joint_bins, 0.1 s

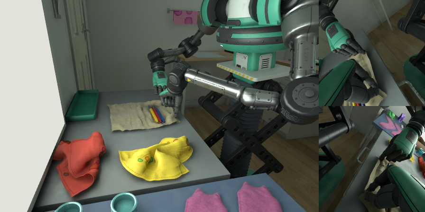R joints 18 49 -37 118 74 -69 -49, 327 -111 756, -7 -1 -100, 0 100 -1, 0, tips 16 39 125, 19 53 126, 6 45 62, -10 43 56, -22 42 51. L joints 23 38 -44 116 66 -71 -42, 328 39 755, -7 -1 -100, 1 100 -1, 0, tips 15 -38 125, 18 -51 126, 7 -45 63, -10 -43 56, -22 -42 51. Torso joints 238. Base. Camera 562 718 1089, -22 -89 -39, -97 23 2

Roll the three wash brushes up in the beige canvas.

133 125 128 123 132 122 129 0 128 128 128 128 128 128 128 128 128 128 128 128 128 128 128 132 126 129 124 133 123 128 0 128 128 128 128 128 128 128 128 128 128 128 128 128 128 128 128 128 128 128
